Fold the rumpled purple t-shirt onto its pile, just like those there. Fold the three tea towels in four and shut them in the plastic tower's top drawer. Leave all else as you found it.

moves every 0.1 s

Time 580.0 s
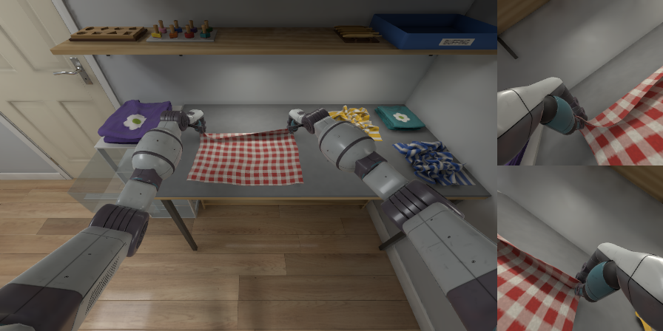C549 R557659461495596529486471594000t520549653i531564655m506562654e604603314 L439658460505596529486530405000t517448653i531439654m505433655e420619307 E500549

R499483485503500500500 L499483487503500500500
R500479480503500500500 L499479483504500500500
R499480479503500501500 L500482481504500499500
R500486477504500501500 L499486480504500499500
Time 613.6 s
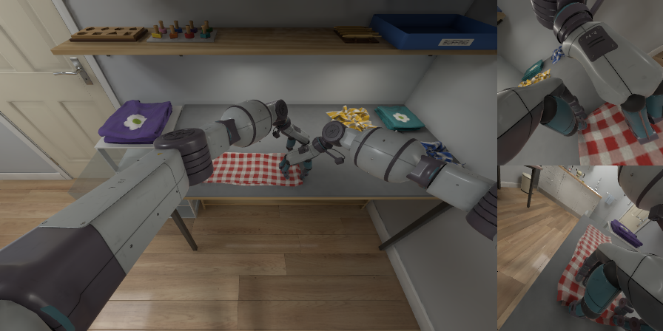C549 R550665391495600501400495504043t521513653i530577655m506576655e635586302 L555662420500600500400500497000t523451654i531434656m505438653e465580336 E500549

R496505499i500495500m500495500
R496505499t501510500i500495500m500495500
R496506499t501510500i500495500m500494500
R496506500t501511500i500495500m500494500
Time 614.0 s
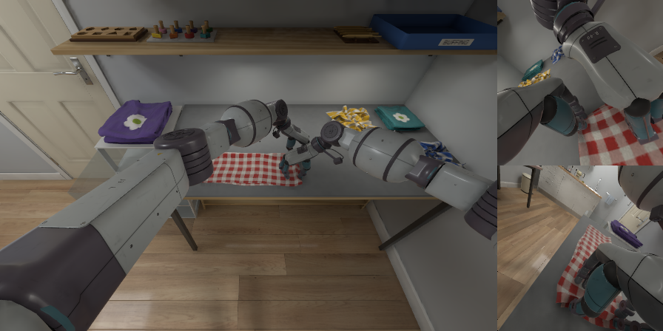C549 R548665391495600501400495504033t521517653i530571655m506570655e635586302 L555661420500600500400500497000t523451654i531434656m505438653e465580336 E500549

R496506499t501512500i500494500m500494500
R495506499t501512500i500494500m500494500
R495506499t501513499i500494499m500494499
R495506499t501513499i500495499
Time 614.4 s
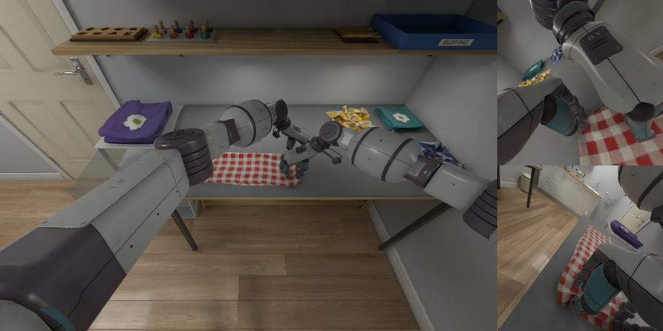C549 R547665391495600501400495504020t521522654i530564655m506562655e634586302 L555662420500600500400500497000t523451654i531434656m505438653e465580336 E500549

R495506499t500513499
R496506499t500511500
Rt500511500
R498506499t500511499
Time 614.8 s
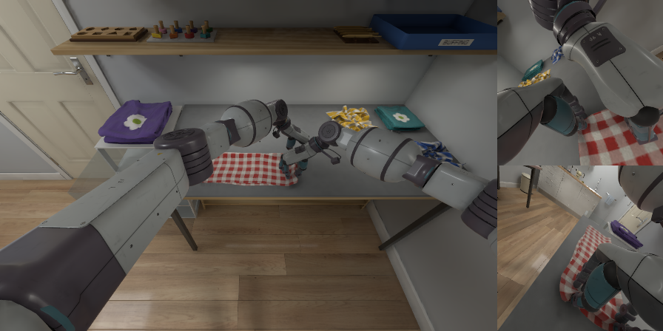C549 R546665391495600501400495504010t521530654i530561654m506560654e634586303 L555661420500600500400500497000t523451654i531434656m505438653e465580336 E500549

Rt500513499
Rt501512499
Rt501510499
Rt501510499
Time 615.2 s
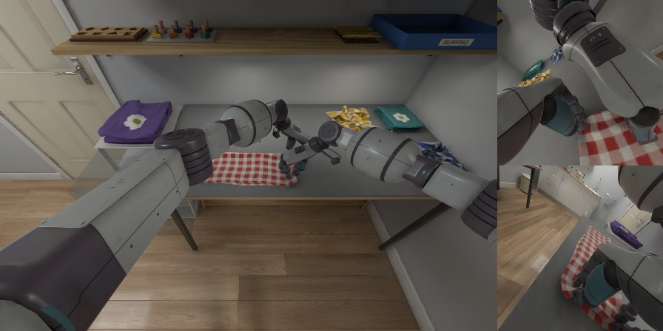C549 R546665391494600501400494504001t521539654i530561654m506560654e634586302 L555661420500600500400500497000t523451654i531434656m505438653e465580336 E500549

Rt500510499
Rt500510499
Rt501512497i500496499m500498499
Rt503526491i499486494m501493497
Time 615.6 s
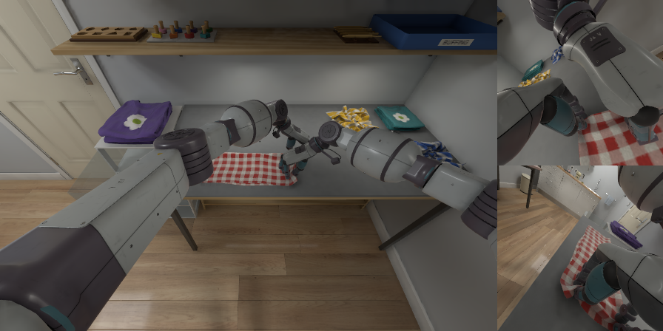C549 R546665391494600501400494504000t521542655i530562655m506561654e634586302 L555661420500600500400500497000t523451654i531434656m505438653e465580336 E500549

Rt505539484i498477489m501489494
Rt506543480i498474487m501487493
Rm501488493
Rt506542481
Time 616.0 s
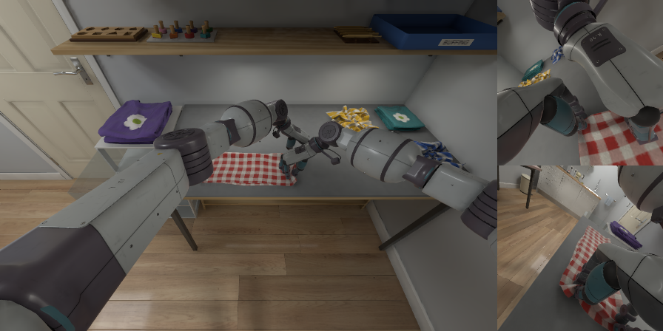C549 R546665391493600501400493504000t521543654i530560654m505558653e634587302 L555661420500600500400500497000t523451654i531434656m505438653e465580336 E500549

hold
Rt506542481m503490494
hold
R499504499 L499500501
R498501499 L498498501
R498497499 L497496501
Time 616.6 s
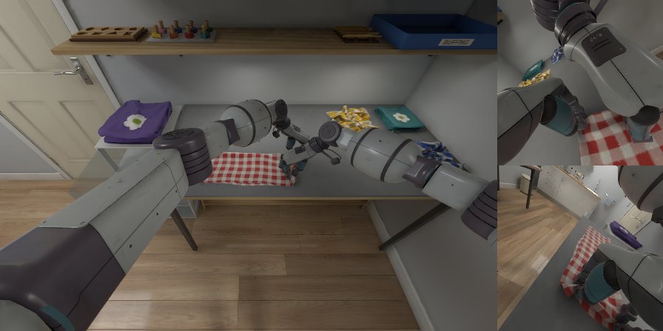C549 R546665391493600501400493504000t521544654i530560654m504558653e634586302 L555661420500600500400500497000t523451654i531434656m505438653e464580336 E500549

R498494499 L496494500
R498491499 L495494500
R497490499 L494493500
R495490500 L494493499
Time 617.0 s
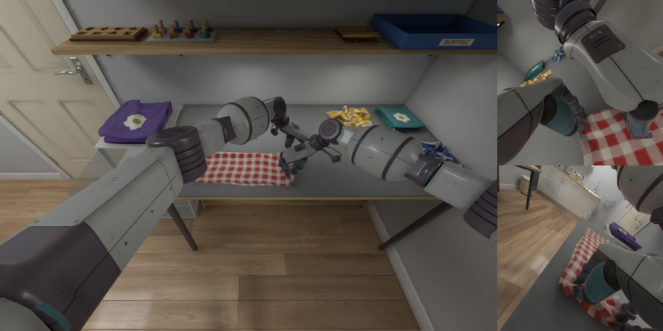C549 R545661390493600501400493504000t521544654i530560654m504558653e635585302 L553658420500600500400500497000t523451654i531434656m505438653e461579337 E500549

R494490500 L493492500
R494490500499500499500 L492493500
R495489500e501492505 L492492501
R494489500 L493492501
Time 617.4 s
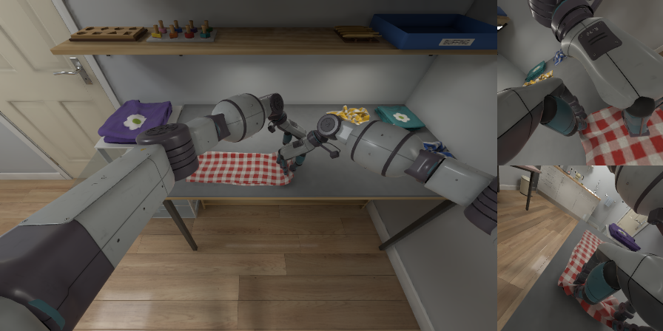C549 R542656390494600500400494504000t521544654i530560654m504558653e635583303 L550654419500600500400500497000t523451654i531434656m505438653e455578337 E500549

R494490499 L493492501
R494489500500500499500 L494491500
R495489500 L493492500
R495492500 L493494500
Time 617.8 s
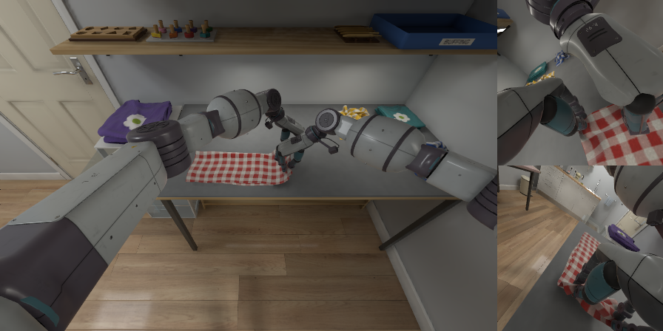C549 R540652390495600500400495504000t521544654i530560654m504558653e635581305 L547650420500600500400500497000t523451654i531434656m505438653e451577338 E500549

R497496499
hold
hold
hold
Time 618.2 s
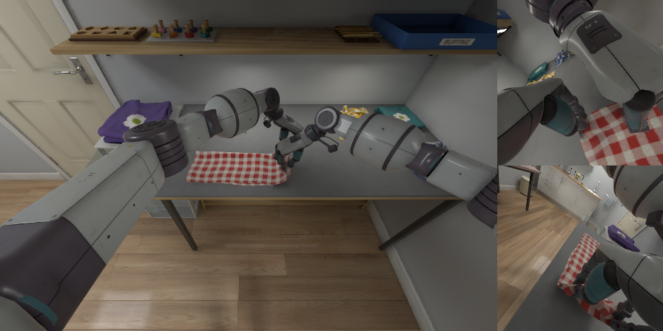C549 R539650390495600500400495504000t521544654i530560654m504558653e635580305 L546650419500600500400500497000t523451654i531434656m505438653e450576338 E500549

hold
hold
hold
hold
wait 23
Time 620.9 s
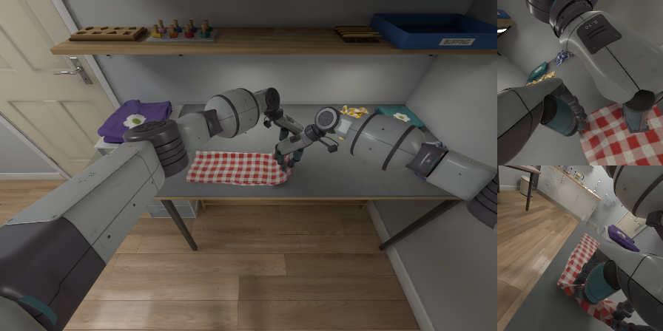C549 R539650390495600500400495504000t521544654i530560654m504558653e635580305 L546650419500600500400500497000t523451654i531434656m505438653e450576338 E500549

R491496501 L489495501
R482492501 L479491501500500499500e478495501
R476489501500500499500 L473489502500500498500e473494500
R475489501 L473489502e475496499
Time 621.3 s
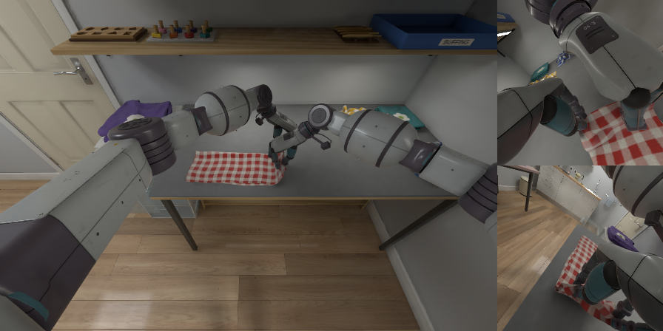C549 R532647391496600500400496504000t521544654i530560654m504558653e632580308 L538646420501600500400501497000t523451654i531434656m505438653e442575338 E500549

R477491501 L474490502499500498500e475498499
R478491500 L476490502
R478490501 L476489502500500499500
R478489501500500499500e490494511 L475488502500500499500
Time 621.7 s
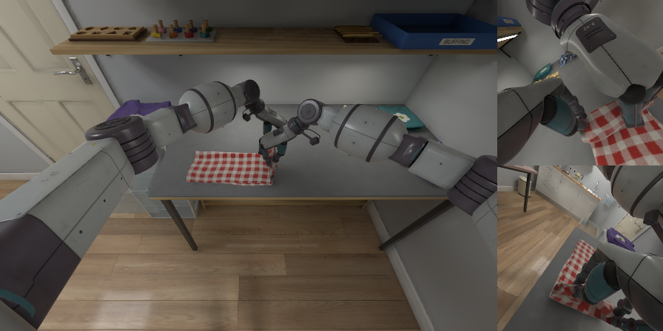C549 R522643391496600500400496504000t521544654i530560654m504558653e627579312 L527642420503600500400503497000t523451654i531434656m505438653e431574337 E500549

R476490500e489494512 L473490502500500498500
R475491500e488496511 L473491502
R475494501 L472494503500500499500
R474495501500501499500 L472494503500500499500
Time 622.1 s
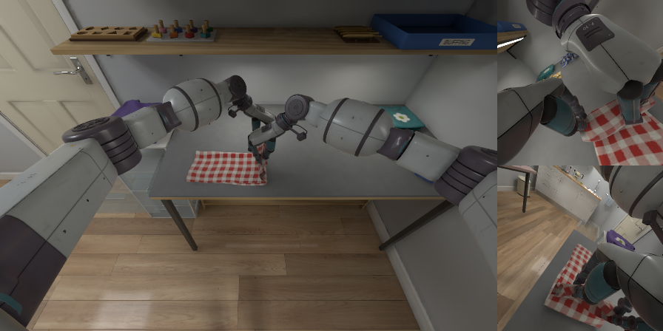C549 R512640392497600500400497504000t521544654i530560654m504558653e622578317 L516638421505600500400505497000t523451654i531434656m505438653e422573336 E500549

R473497501 L470498503499500498500
R471497500 L469497503e481499495
R471497501501501499500 L468498503500500499500e480498495
R471497501 L469498503500501499500e481499494
